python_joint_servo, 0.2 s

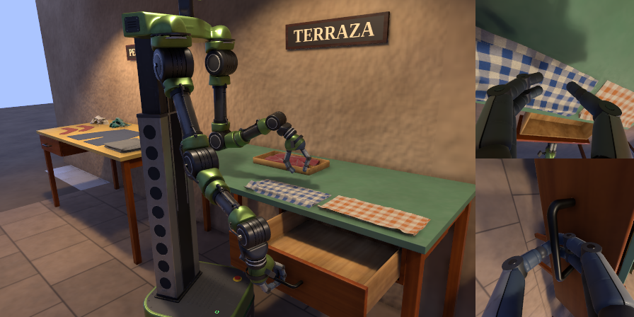R joints 38 23 52 5 -76 -106, 519 -434 694, 29 65 -71, 29 64 71, 0, tips 0 -6 142, 12 3 145, -12 4 145. L joints -17 -9 126 -8 -68 -165, 474 114 892, 16 -8 -98, 99 -5 16, 36, tips 0 27 146, 12 -26 146, -12 -26 146. Torso joints 617. Base. Camera 761 -1368 1355, -35 90 -26, 94 35 -4
right.servo_j([0.672, 0.401, 0.906, 0.088, -1.331, -1.844])
right.gripper.move(0.000)
right.move_thumb(0.000, -0.006, 0.142)
right.move_index(0.012, 0.003, 0.145)
right.move_middle(-0.012, 0.004, 0.145)
left.servo_j([-0.294, -0.165, 2.198, -0.144, -1.180, -2.884])
left.gripper.move(0.036)
left.move_thumb(0.000, 0.027, 0.146)
left.move_index(0.012, -0.026, 0.146)
left.move_middle(-0.012, -0.026, 0.146)
torso.move(0.617)
base.move(0.000, 0.000, 0.000)

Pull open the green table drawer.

right.servo_j([0.697, 0.408, 0.910, 0.086, -1.338, -1.867])
right.move_thumb(0.000, 0.013, 0.131)
right.move_index(0.012, -0.015, 0.136)
right.move_middle(-0.012, -0.012, 0.135)
left.servo_j([-0.295, -0.166, 2.199, -0.146, -1.179, -2.882])
left.move_thumb(0.000, 0.028, 0.146)
left.move_index(0.012, -0.027, 0.147)
base.move(0.000, 0.000, 0.001)
